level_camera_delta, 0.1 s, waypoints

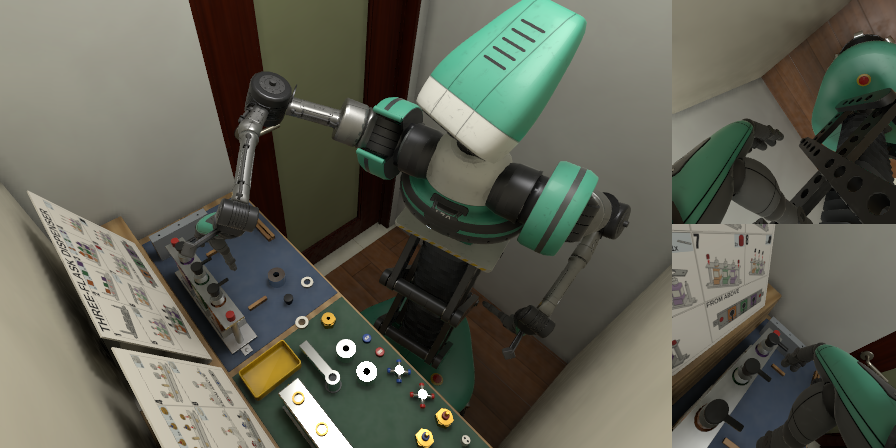R -273 767 579, -1 100 0, -73 -1 68, 92, tips 15 -7 124, 24 99 126, 7 102 125, -10 41 62, -22 39 57. L 470 1099 601, -38 54 75, -70 -70 15, 96, tips 15 12 123, 21 -106 124, 4 -106 125, -13 -107 122, -28 -104 102. Base. Camera 1846, 0 76 66, 100 0 0

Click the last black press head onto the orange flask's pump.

R503496524500482500504t500496499i500507499m500504500r500500501l500500501 L500500500 B500500500
